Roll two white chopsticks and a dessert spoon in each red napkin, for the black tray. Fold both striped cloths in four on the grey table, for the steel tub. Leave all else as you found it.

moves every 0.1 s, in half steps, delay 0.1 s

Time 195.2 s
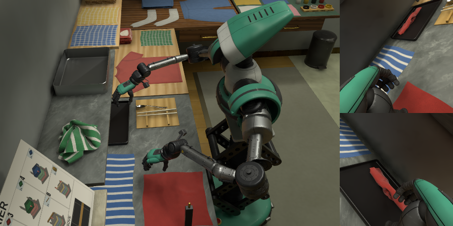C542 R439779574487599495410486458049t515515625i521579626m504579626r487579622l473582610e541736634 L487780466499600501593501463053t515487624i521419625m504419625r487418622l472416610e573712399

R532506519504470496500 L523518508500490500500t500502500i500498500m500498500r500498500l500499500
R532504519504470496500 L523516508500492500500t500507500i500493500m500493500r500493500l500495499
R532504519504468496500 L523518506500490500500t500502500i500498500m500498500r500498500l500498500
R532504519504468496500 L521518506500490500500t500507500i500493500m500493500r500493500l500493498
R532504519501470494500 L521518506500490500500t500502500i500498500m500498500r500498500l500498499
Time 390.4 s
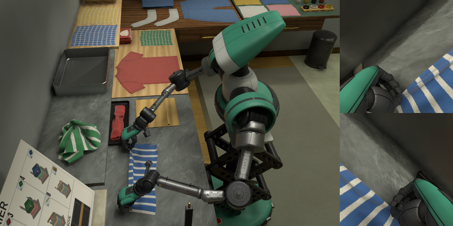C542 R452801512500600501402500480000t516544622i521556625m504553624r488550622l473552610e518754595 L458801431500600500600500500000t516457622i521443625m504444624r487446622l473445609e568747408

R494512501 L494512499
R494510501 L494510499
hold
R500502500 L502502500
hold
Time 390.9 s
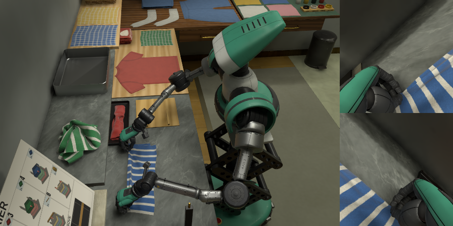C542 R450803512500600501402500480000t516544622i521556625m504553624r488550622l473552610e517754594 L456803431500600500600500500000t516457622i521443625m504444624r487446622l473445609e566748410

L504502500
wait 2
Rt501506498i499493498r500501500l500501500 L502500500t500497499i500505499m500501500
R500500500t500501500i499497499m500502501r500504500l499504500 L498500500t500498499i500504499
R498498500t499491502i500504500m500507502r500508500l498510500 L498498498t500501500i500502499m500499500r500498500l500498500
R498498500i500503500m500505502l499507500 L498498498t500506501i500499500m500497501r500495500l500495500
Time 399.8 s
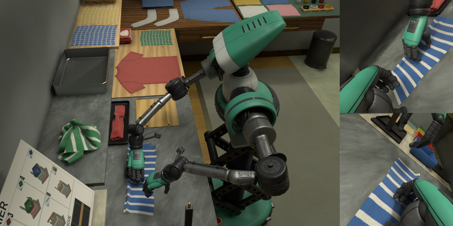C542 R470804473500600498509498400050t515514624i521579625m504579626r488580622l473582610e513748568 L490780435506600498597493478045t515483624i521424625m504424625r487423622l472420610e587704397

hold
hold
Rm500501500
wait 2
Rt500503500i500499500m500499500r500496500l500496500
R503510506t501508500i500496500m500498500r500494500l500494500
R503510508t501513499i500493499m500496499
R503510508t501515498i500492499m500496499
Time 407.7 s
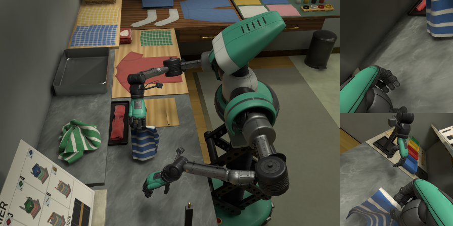C542 R472756506500600498509498400001t516541622i521557624m504557624r488554622l473556609e509735599 L489780435507600498597493478045t515483624i521424625m504424625r487423622l472420610e587704397

R504484540e504490520
R504484540
R504482540
R504484540
R503484536
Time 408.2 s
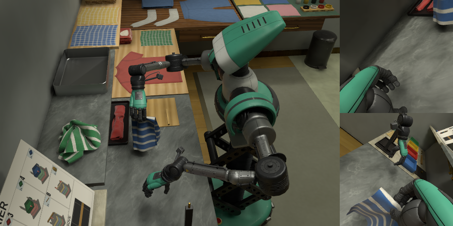C542 R472751516500600498509498400001t516541622i521557624m504557624r488554622l473556609e511733608 L489780435507600498597493478045t515483624i521424625m504424625r487423622l472420610e587704397

R504490522
hold
hold
R502502500
hold
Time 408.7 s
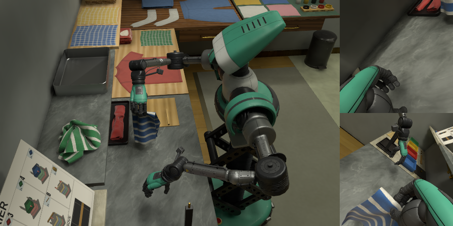C542 R472749521500600498509498400001t516541622i521557624m504557624r488554622l473556609e512733611 L489780435507600498597493478045t515483624i521424625m504424625r487423622l472420610e587704397

hold
hold
hold
hold
hold
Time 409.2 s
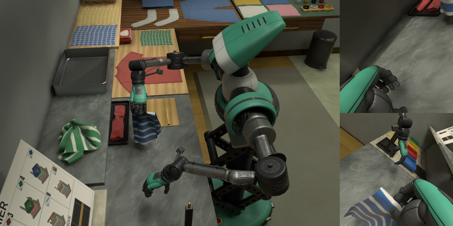C542 R472749521500600499509499400001t516541622i521557624m504557624r488554622l473556609e512733611 L489780435507600498597493478045t515483624i521424625m504424625r487423622l472420610e587704397

hold
hold
hold
hold
hold
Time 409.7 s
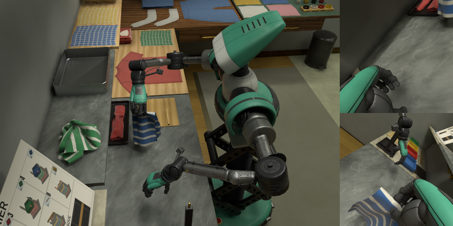C542 R472749521500600499509499400001t516541622i521557624m504557624r488554622l473556609e512733611 L489780435507600498597493478045t515483624i521424625m504424625r487423622l472420610e587704397

hold
hold
hold
hold
hold
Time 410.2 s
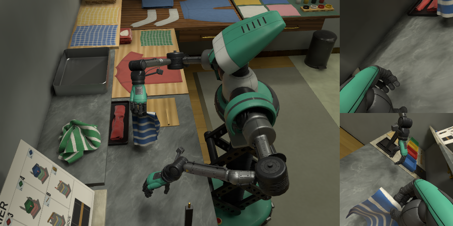C542 R472749521500600499509499400001t516541622i521557624m504557624r488554622l473556609e512733611 L489780435507600498597493478045t515483624i521424625m504424625r487423622l472420610e587704397

hold
hold
hold
hold
hold
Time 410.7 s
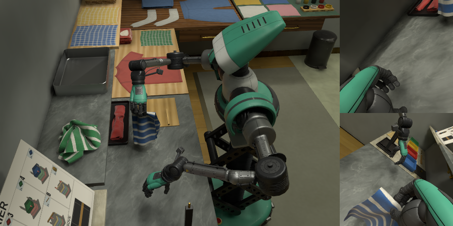C542 R472749521500600499509499400001t516541622i521557624m504557624r488554622l473556609e512733611 L489780435507600498597493478045t515483624i521424625m504424625r487423622l472420610e587704397

hold
hold
hold
hold
hold
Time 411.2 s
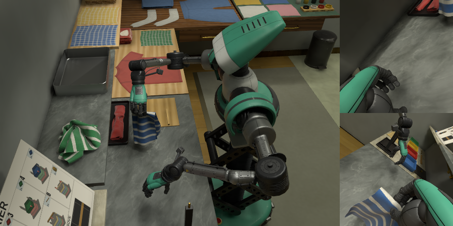C542 R472749521500600499509499400001t516541622i521557624m504557624r488554622l473556609e512733611 L489780435507600498597493478045t515483624i521424625m504424625r487423622l472420610e587704397

hold
hold
hold
hold
hold
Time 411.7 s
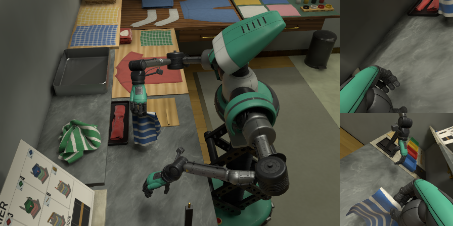C542 R472749521500600499509499400001t516541622i521557624m504557624r488554622l473556609e512733611 L489780435507600498597493478045t515483624i521424625m504424625r487423622l472420610e587704397

hold
hold
hold
hold
hold
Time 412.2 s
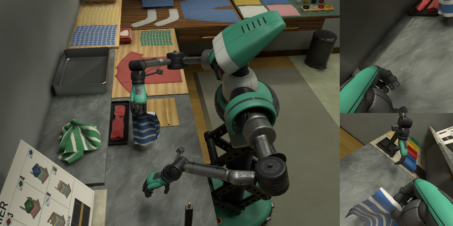C542 R472749521500600499509499400001t516541622i521557624m504557624r488554622l473556609e512733611 L489780435507600498597493478045t515483624i521424625m504424625r487423622l472420610e587704397

hold
hold
hold
hold
hold
R504510504
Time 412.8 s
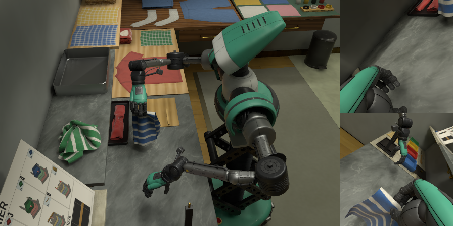C542 R472749521500600499509499400001t516541622i521557624m504557624r488554622l473556609e512733611 L489780435507600498597493478045t515483624i521424625m504424625r487423622l472420610e587704397

R503520506
R503524508
R502524504
R503524494
R504524482
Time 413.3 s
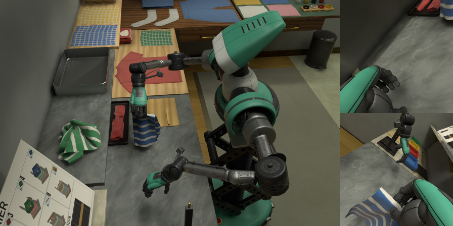C542 R472754522500600498509498400001t516541622i521557624m504557624r488554622l473556609e514735612 L489780435507600498597493478045t515483624i521424625m504424625r487423622l472420610e587704397

R506524475
R506524473
R506524475
R506524475
R506526475
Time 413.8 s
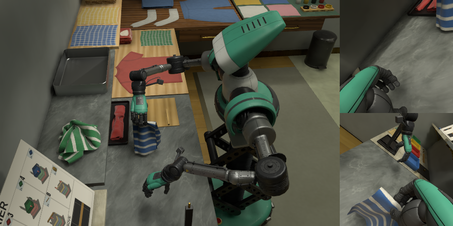C542 R472761515500600499509498400001t516541622i521557624m504557624r488554622l473556609e513738607 L489780435507600498597493478045t515483624i521424625m504424625r487423622l472420610e587704397

R504526476
R506524473
R506524475
R506526473
R506526473
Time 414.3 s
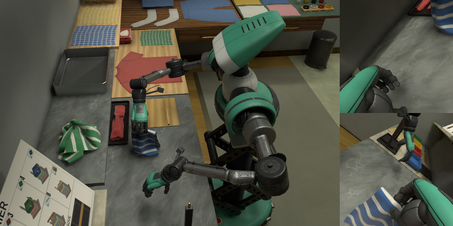C542 R473768508500600498509498400001t516541622i521557624m504557624r488554622l473556609e512740603 L489780435507600498597493478045t515483624i521424625m504424625r487423622l472420610e587704397

R506528473
R506528473
R506528473
R505528471e493504470
R505528471
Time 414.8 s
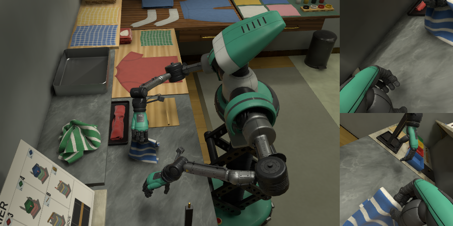C542 R474774501501600498509498400001t516541622i521557624m504557624r488554622l473556609e512743598 L489780435507600498597493478045t515483624i521424625m504424625r487423622l472420610e587704397

R506528473
R506528473
R508528473
R506528473
R505528471
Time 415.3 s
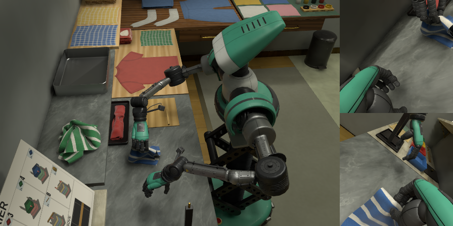C542 R474782494500600498509498400001t516541622i521557624m504557624r488554622l473556609e511745592 L489780435507600498597493478045t515483624i521424625m504424625r487423622l472420610e587704397

R506530473
R508528473
R506526473
R506524473
R508524473
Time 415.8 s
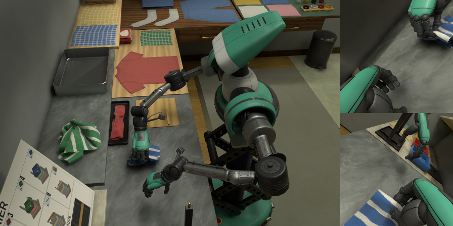C542 R475789486500600498509498400001t516541622i521557624m504557624r488554622l473556609e511747586 L489780435507600498597493478045t515483624i521424625m504424625r487423622l472420610e587704397

R506524473
R506524473
R506524473
R506524473
R508524473
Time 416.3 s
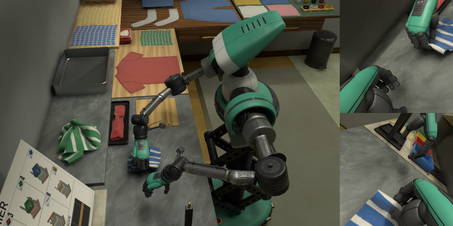C542 R475795478500600498509498400001t516541622i521557624m504557624r488554622l473556609e512749579 L489780435507600498597493478045t515483624i521424625m504424625r487423622l472420610e587704397

R508524473
R506522475
R505512486
hold
hold
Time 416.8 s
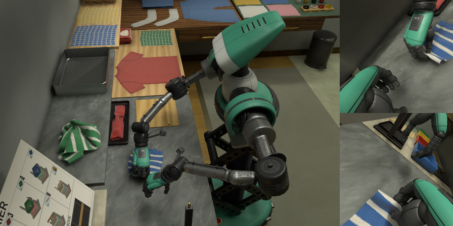C542 R476800473500600498509498400001t516541622i521557624m504557624r488554622l473556609e513750572 L489780435507600498597493478045t515483624i521424625m504424625r487423622l472420610e587704397

hold
R504506498
R503512494
R505514491
R505512493
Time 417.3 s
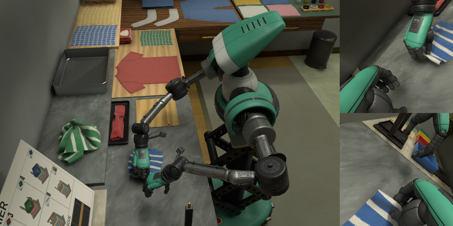C542 R476801472500600498509498400001t516541622i521557624m504557624r488554622l473556609e514750571 L489780435507600498597493478045t515483624i521424625m504424625r487423622l472420610e587704397

hold
hold
hold
R504500498t501507498i500495499m501498500
R503500494t500501500i500499500m500501501r500504500l499504501
R503498494t500489502i500507501m500508501r500508500l499511501e498484478
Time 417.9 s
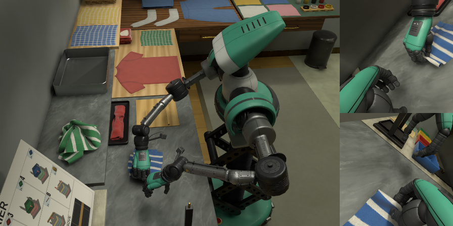C542 R476803470500600498509498400001t516541622i521557625m504557624r488554622l473556609e514750569 L489780435507600498597493478045t515483624i521424625m504424625r487423622l472420610e587704397

R505498493t499491502i500504501m500504501l500507500e494482480
R503496494t499486502i500509501m500508501r500509500l500507500e494482478
R505500493t500488501i500509500m500508500r500510500l501508499e496488478
Rt500491500l500508500
R504500500t500496500r500505500l500506500
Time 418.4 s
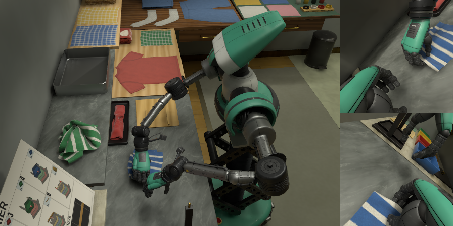C542 R477802468500600498509498400027t515526625i521567626m504567625r488567622l473569609e513747568 L489780435507600498597493478045t515483624i521424625m504424625r487423622l472420610e587704397

hold
hold
hold
R504488502500502500500t500499500i500501500m500501500r500501500l500501500
R504476500m500502500r500502500
R504470500500504500500i500501500l500501500
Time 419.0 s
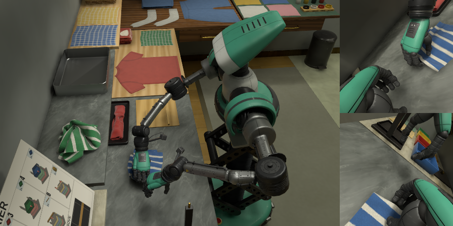C542 R477801468500600498508498400032t515523625i521571625m504570625r488571622l473573609e513747568 L489780435507600498597493478045t515483624i521424625m504424625r487423622l472420610e587704397

R504470500t500498500i500501500l500502500
R504470500500502500500i500501500l500501500
R504472502500506500500t500498500i500502500m500501500r500501500l500502500
R506476518500516500500
R505478536502526500500t500498500m500502500r500502500
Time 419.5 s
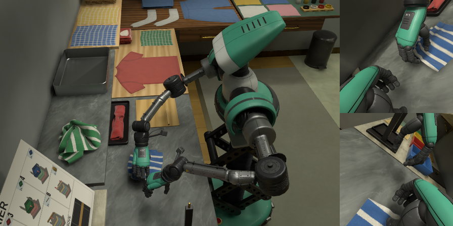C542 R477792468500600498501498400037t515521624i521573625m504573625r488573622l473575609e511744571 L489780435507600498597493478045t515483624i521424625m504424625r487423622l472420610e587704397

R508478543502532500500i500501500
R510478543500534500500i500501500m500502500l500501500e494494549
R510480543500534500500i500501500r500501500
R510478543502534500500t501499500i500502500r500501500l500502500
R510480543502534500500i500501500m500501500r500501500
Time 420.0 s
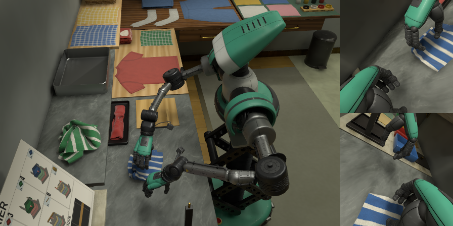C542 R478786480500600499471499404040t515520624i521574625m504575625r487575622l473577609e510744586 L489780435507600498597493478045t515483624i521424625m504424625r487423622l472420610e587704397

R510480543502534500500t500498500i500502500m500501500r500502500l500502500
R510480543502534498500i500501500
R510480541502532498500t500498500i500502500m500502500r500502500l500502500
R508480541502532500500i500501500m500501500l500501500
R510482541502534500500
